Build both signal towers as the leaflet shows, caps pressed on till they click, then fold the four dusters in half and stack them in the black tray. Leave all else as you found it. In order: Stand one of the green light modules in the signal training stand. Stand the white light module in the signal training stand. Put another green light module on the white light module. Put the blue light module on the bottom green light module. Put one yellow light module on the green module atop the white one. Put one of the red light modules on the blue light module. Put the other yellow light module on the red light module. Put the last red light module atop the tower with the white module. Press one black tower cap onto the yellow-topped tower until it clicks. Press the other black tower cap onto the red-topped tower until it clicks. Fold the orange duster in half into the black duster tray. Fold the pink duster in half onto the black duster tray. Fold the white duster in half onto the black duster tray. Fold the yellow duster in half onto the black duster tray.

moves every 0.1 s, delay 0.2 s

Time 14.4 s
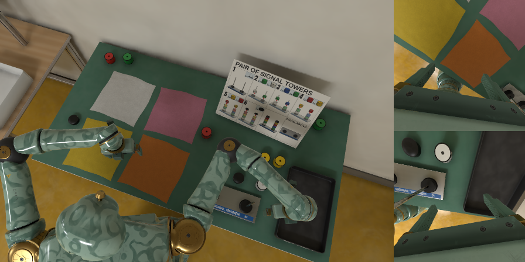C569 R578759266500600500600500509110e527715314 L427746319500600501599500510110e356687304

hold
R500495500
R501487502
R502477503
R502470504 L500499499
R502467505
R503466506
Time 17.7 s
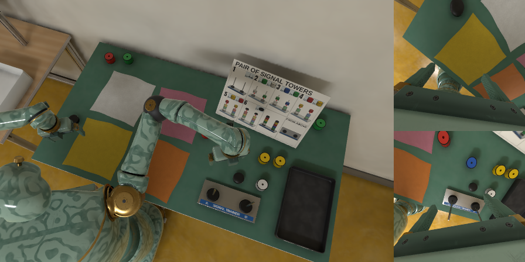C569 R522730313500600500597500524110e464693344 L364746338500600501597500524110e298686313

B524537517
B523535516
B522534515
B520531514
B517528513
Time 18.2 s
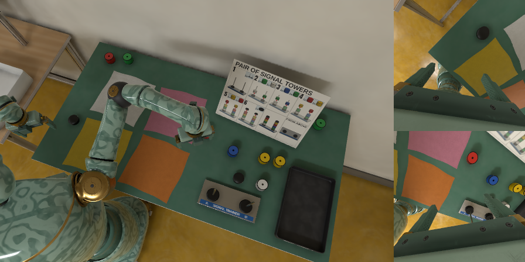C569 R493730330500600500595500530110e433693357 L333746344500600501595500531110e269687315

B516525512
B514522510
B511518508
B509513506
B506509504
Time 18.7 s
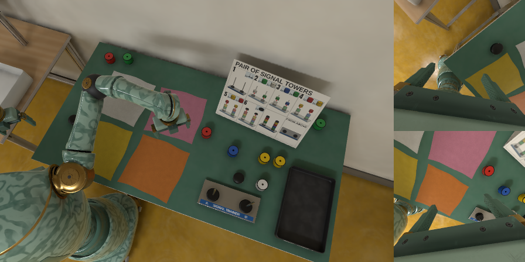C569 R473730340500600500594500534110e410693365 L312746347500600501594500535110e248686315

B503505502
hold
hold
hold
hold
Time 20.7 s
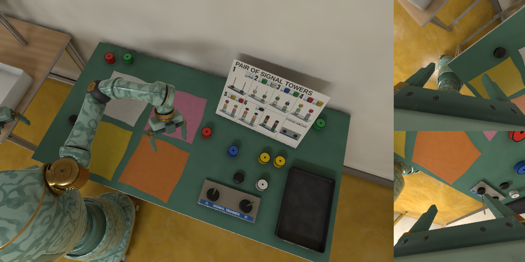C569 R472727323505585448587522544110e407709369 L308746348500600501593500536110e242686315

R504471477470496504500e510532495
R503466481468497505500e512533493
R501460486466499506500e513535490
R499456493465501507500e514534487
R497452500463503508500e515534485
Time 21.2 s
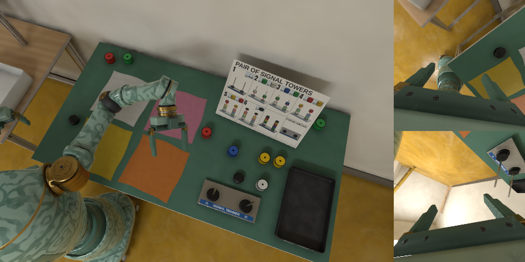C569 R475711311506544410581550530110e412726367 L308746348500600501593500536110e242687315

R495450509462505508500e517535482
R493449519461508508500e519533479
R490451530460511508500e519531476
R488456540460515507500e520529473
R486461552460519506500e522526469
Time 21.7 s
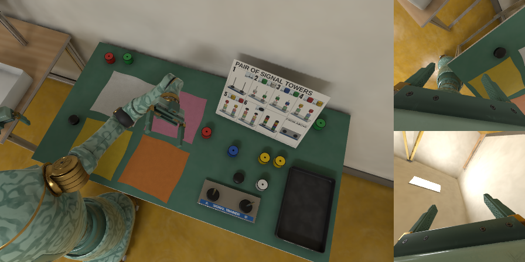C569 R472685316495473404572566478110e421744358 L308746348500600501593500536110e242687315

R484469563460522504500e524523467
R484481571460525502500e524520465
R485495578461528498500e524515464
R484510584462530494500e525510463
R480525590464531488500e526505463
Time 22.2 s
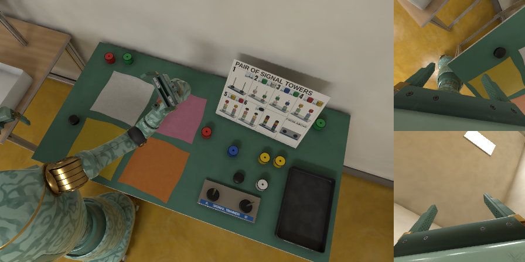C569 R464669350469416456544528415110e433757341 L308746348500600501593500536110e242687315

R467543598465530480500e528497465
R449556602466524473500e528486471
R438551593467514475500e524479483
R441528572470505487500e517478496
R450506553473501499500e512479503
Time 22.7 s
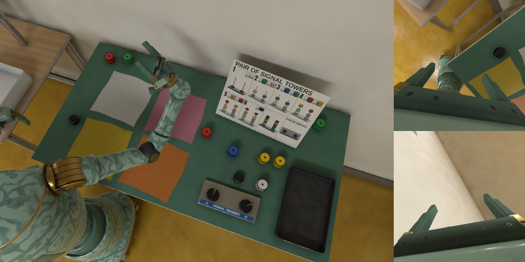C569 R445689401438430535492461408110e447757324 L308746348500600501593500536110e242687315

R456497542474500506500e509479505
R460499536474500509500e508479505
R463504532475502511500e507480505
R466511529475504512500
R470518524475505512500
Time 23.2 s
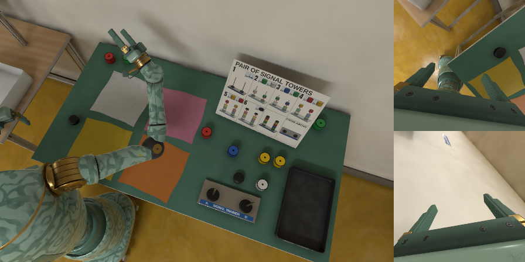C569 R419694428439454564494422438110e454745325 L308746347500600501593500536110e242686315

R475524519476507513500
R479529515476509513500
R485534511477510513500
R492538506479512514500e504479503
R500541504478514517500e504480502
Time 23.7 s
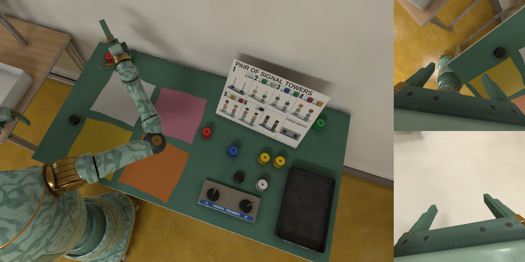C569 R404707440457477587509403479110e457735327 L308746348500600501593500536110e242686315

R508540505478515522500e501487504
R510537508478513526500e497494508
R508531509481511528500e495498510
R505527508483510527500e494499511
R502525506483509524500e493499512
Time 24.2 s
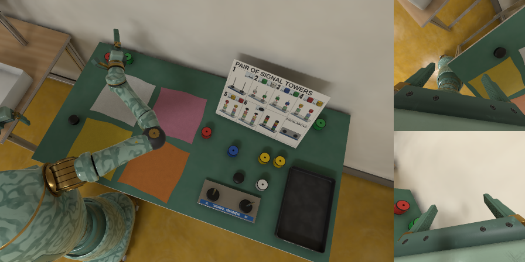C569 R406729444483505598547413513110e457728330 L308746348500600501593500536110e242686315

R499523505484509522500e493498512
R497522503485509520500e493498511
R497522501485510519500e493496511
R496520499486510517500e493494511
R496517498487509515500e494494510
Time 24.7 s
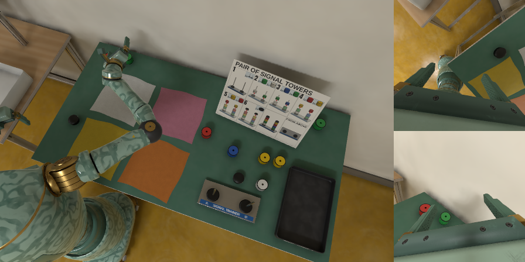C569 R405743448493531595582448523110e453728336 L308746348500600501593500536110e242686315

R496515497488509514500e494495509
R496514496488509512500e494493509
R497511495489508510500e495492508
R498509494490508509500e495492508
R498509494490508508500e495492507
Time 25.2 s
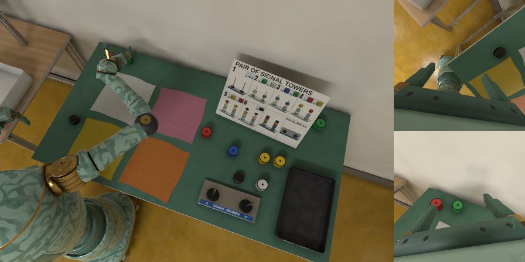C569 R403752446498552586596477516110e450724342 L308746348500600501593500536110e242686315

R499507494491508507500e495492507
R499505494492508506500e497493504
R500504495493507505500e497493504
R500503495494506505500e497493504
R501502494495505504500e498494503
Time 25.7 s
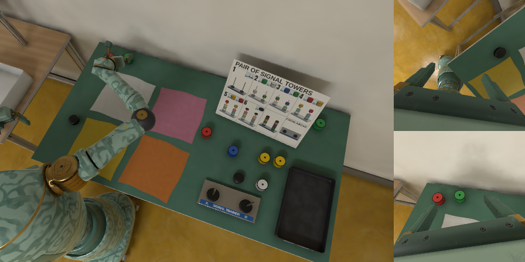C569 R402756443503566575600492503110e447720345 L308746348500600501593500536110e242686315

R501502495495505503500e499494501
R501501496496505502500e498495502
R501500496497504502500e499496501
R500500497497502502500e500497500
R501500498498502501500
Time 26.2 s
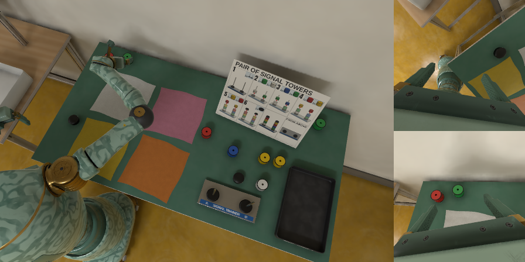C569 R403757441506572569600499493110e446717347 L308746348500600501593500536110e242686315

hold
hold
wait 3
R499499499
hold
R500499499
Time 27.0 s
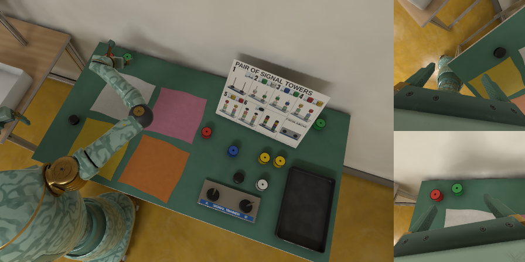C569 R403758440506574567600500491110e446716347 L308746348500600501593500536110e242686315

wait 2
R500505505499500500496
R500513512499500500489
R500520519
R499524523500499500493
R499525524
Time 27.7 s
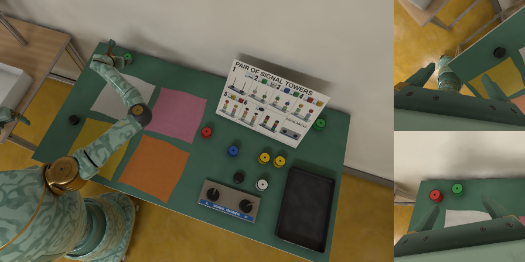C569 R403760443506575566600500491099e444717349 L308746347500600501593500536110e242686315

R500526524501500500495
R500524522
R499521520500499500497
R499517515
R500511510
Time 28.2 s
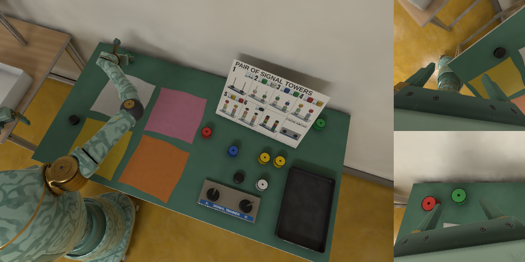C569 R402774456506575566600500492087e434722356 L308746348500600501593500536110e242686315

R500505505
hold
hold
hold
R501503502501500500497
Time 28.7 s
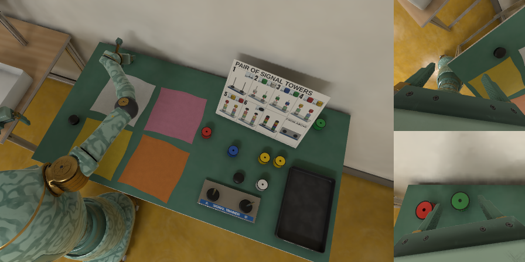C569 R402780461505575566600500492084e429725359 L308746348500600501593500536110e242686315

R501507504501500500495
R501510506e492502505
R501513508500500500496
R501514509
R501513508
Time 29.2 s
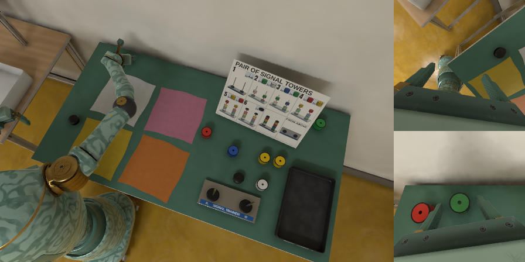C569 R402784464505574567600500492075e427726360 L308746348500600501593500536110e242686315

R501510505
R501506503501500500500
R500502502
R500500500
hold
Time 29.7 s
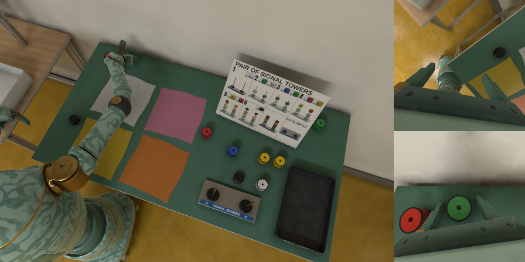C569 R403790467505574567600500492075e420730363 L308746348500600501593500536110e242686315

R500499499500500500494
hold
R500499500500500500494
hold
R500499499500500500494
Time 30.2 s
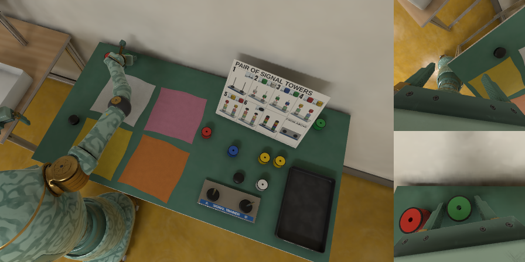C569 R403790467505574567600500492063e420730363 L308746348500600501593500536110e242687315

hold
R500499500500500500494
R500500500
R500500499500500500494
hold
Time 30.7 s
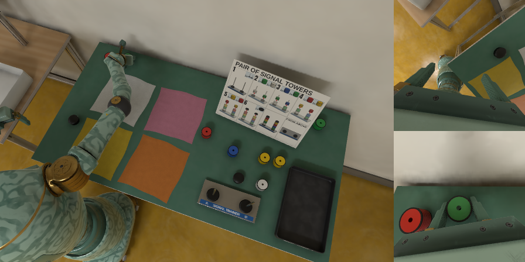C569 R403790467505574567600500492051e420730363 L308746348500600501593500536110e242687315

hold
hold
R500489498500500500494
R500478496
R498469492
R496466488500499500500
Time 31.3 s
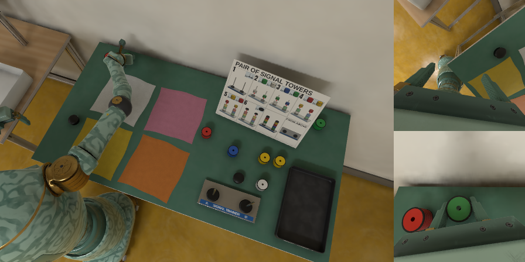C569 R403787467505574567600500492049e421729363 L308746348500600501593500536110e242687315

R493468484500493500500
R489473479500487500500
R486478475499484500500
R485481472499484500500e524488483
R484482472500484501500
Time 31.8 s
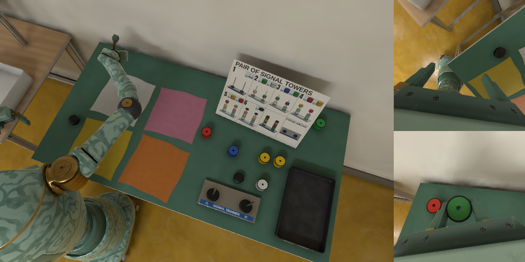C569 R399771458496574567600500506049e433722357 L308746348500600501593500536110e242687315

R484482471499484501500
R484482470499484500500
R484483471499484500500
R484482471500483500500
R484482470500483500500
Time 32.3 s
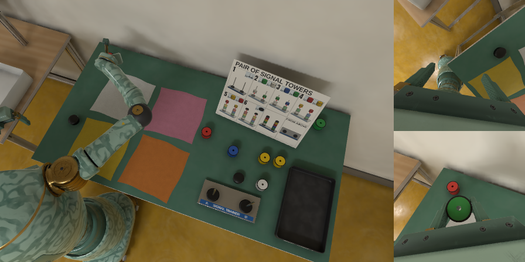C569 R391761442477574563594500535049e444717348 L308746348500600501593500536110e242687315

R484482470499484500500
R485482470499484500500
R484482470499483501500
R484481470500483501500
R485482469500484500500
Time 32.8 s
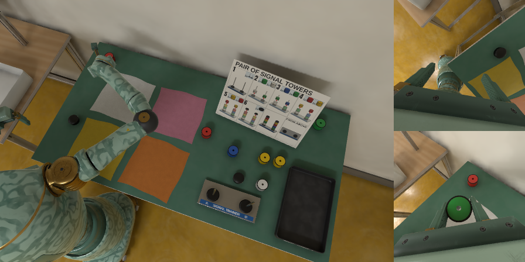C569 R382751426459574553579500561049e451715341 L308746348500600501593500536110e242686315

R485482469499484500500
R485482469499483500500
R484482470500483500500
R485482469500484500500
R486481469499484500500
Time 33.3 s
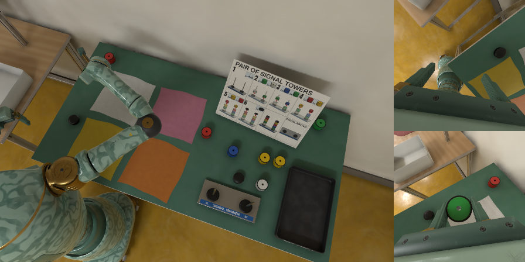C569 R374741409445574538557500582049e454713337 L308746348500600501593500536110e242686315

R486481469499484500500
R485482469500483500500
R486483471500484500500
R488484475499487501500
R491488480499490501500
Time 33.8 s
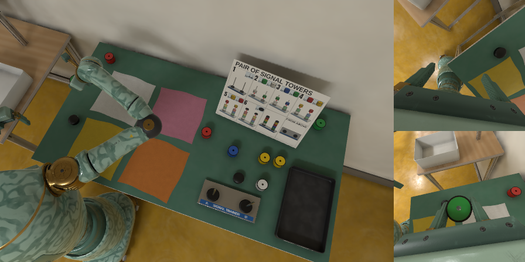C569 R367732393436574520530499595049e455712336 L308746348500600501593500536110e242686315

R493491486500492500500
R496495493
hold
R500499499
hold
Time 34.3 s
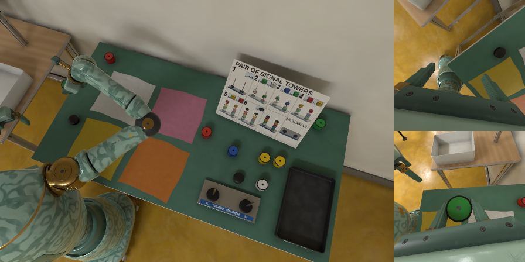C569 R363727385434574511516500599049e454711337 L308746348500600501593500536110e242686315

hold
B500500496
B500499488
B500498479
B500497471
B500496464
B499495456
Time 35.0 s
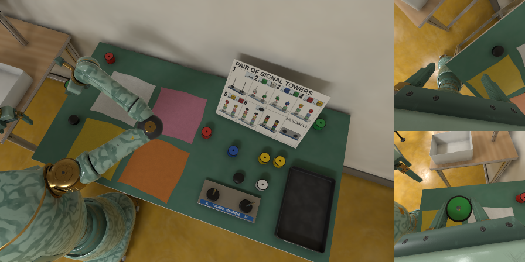C569 R368727384435574513520500598049e458711333 L311746349500600501595500533110e245686318

B499494449
B500493441
B499493437
B499492433
B499492428
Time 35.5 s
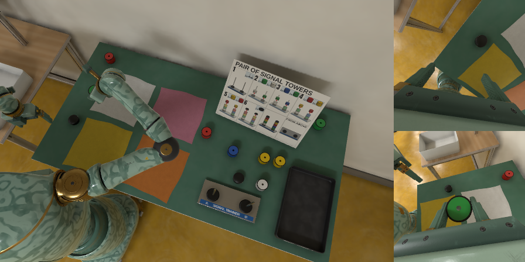C569 R395727378438574525537500593049e474711311 L333746353500600501599500515110e262686335

B499492424
B499491422
B499491421
B499491420
B499491421
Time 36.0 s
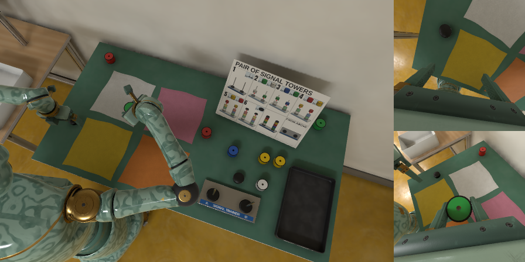C569 R433727358447574541562500579049e490711273 L367746352500600500599500487110e294686355

B499491421
B499492424
B499492426
B499492431
B499492436
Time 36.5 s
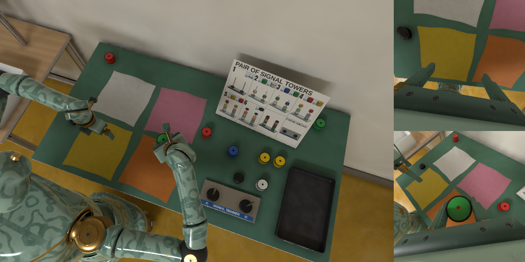C569 R467727326462574555582500557049e495711227 L401746341500600500590500457110e332686365

B499493442
B499494448
B500495454
B500496461
B499497470
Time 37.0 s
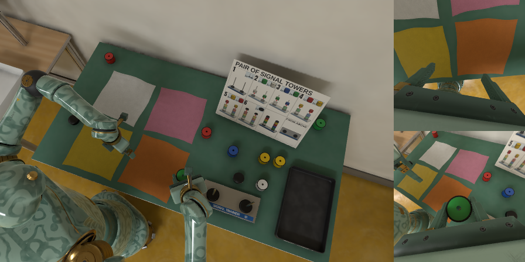C569 R485727294476574563594500535049e489711192 L425746324500600500578500437110e364686364

B500498478
B500498486
hold
hold
hold
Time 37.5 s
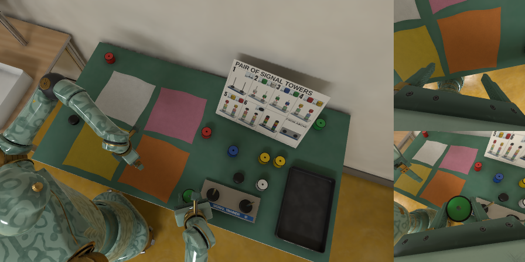C569 R491727279483574565597500525049e483711177 L434746315501600500571500429110e378686362

hold
hold
hold
L499500499499499500500
L499500498497497500500
L499499496494494499500e496502505
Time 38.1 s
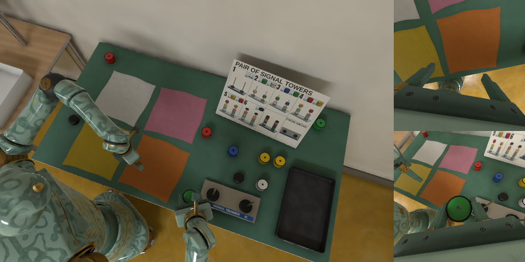C569 R491727279483574565597500525049e484711177 L434746315501600500571500429110e378686362

L500499493490490498500e492501507
L500498490486487499500e489504510
L500496489483483499500e488509512
L501493487479479500500e484511515
L502489486475475501500e481512516
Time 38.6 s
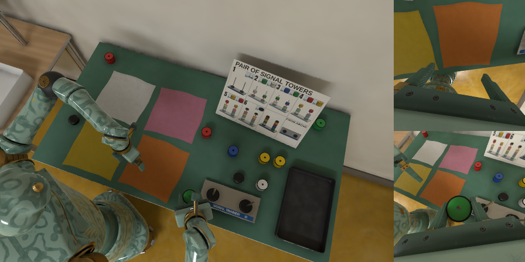C569 R491727279483574565597500525049e484711177 L434746312503599485580489441110e375688365

L505483487471471502500e478515517
L508476489468468504500e474513517
L510470493464464507500e472517517
L514465500460462510500e469519517
L517460511456460512500e466517515
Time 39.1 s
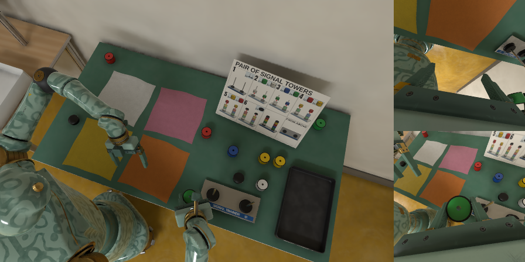C569 R491727279483574565597500525049e483710177 L437738305519581445597476498110e364694373

L519456524452458515500e463519514
L519455538448458517500e460520512
L517458554445459518500e460520509
L515463571441458519500
L510473586439458518500
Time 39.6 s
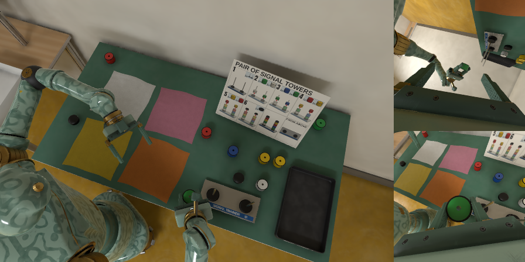C569 R491727279483574565597500525049e484711177 L446716315559531426567532567110e345704381

L502485599437459515500
L492499610436458513500
L481514617436457510500
L470528619438456507500
L458539613442457504500e473507494
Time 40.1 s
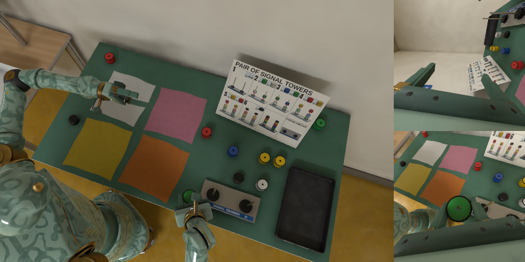C569 R491727279483574565597500525049e484711177 L449705364598495480506600506110e323712382

L448547602447457502500e477503494
L440551588453458500500e480503494
L435553573458459500500
L433552559462461500500
L435549544467464499500
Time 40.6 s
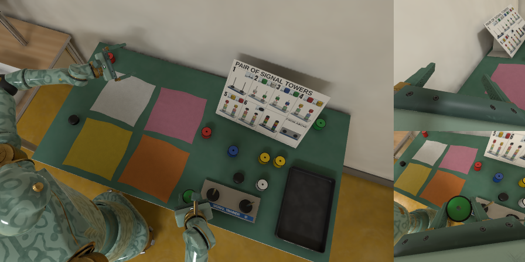C569 R491727279483574565597500525049e484711177 L424727423582521553535556425110e308716379

L438543531471466499500
L443538521475470499500
L450531513480475500500
L457526508484478501500
L468518504488483500500
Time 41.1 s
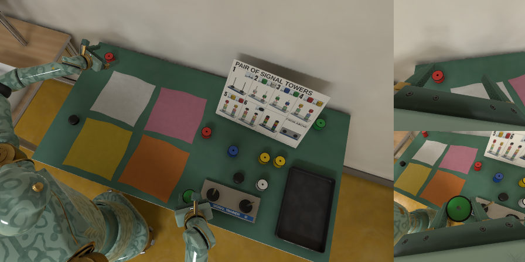C569 R491727279483574565597500525049e484711177 L390752445541559570582510444110e302717376

L477513501491488500500
L485508500494492500500
L493503500
hold
hold
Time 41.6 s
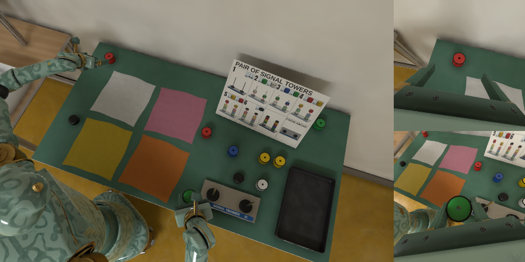C569 R491727279483574565597500525049e484711177 L374762448521574564595500469110e299717375

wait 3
L501499499
hold
L500499500
hold
hold
L501504503500500500496
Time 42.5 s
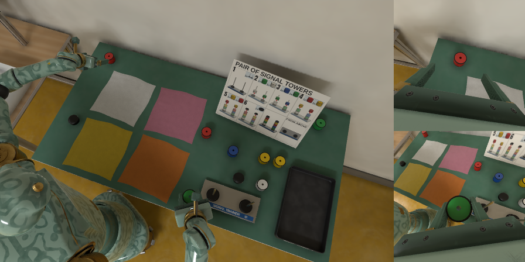C569 R491727279483574565597500525049e484711177 L373762448521574564595500469110e299717375

L503509508
L504514512500500501494
L505517515
L505518516500500500494
L506519516
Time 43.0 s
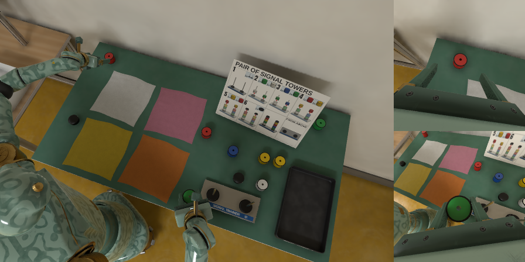C569 R491727279483574565597500525049e484711177 L375767452520574564595500469100e303719376

L506518516500500500494e517504505
L505519516
L505518515500500500494
L505519515
L504517514501499499494
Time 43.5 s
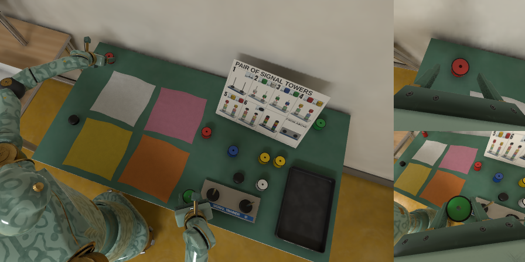C569 R491727279483574565597500525049e484711177 L378778461520575563595500469082e312722379

L504515512
L503512509500500500496
L502508506
L501504503
hold
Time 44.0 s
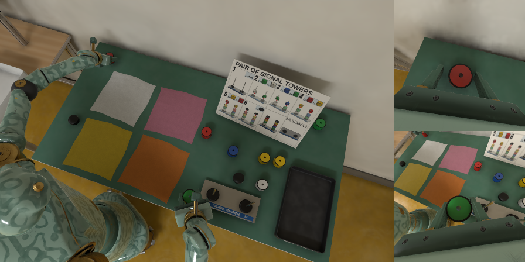C569 R491727279483574565597500525049e484711177 L381787468520575563595500470072e322727381

hold
L499499499500500500494
hold
L499499500500500500494
hold
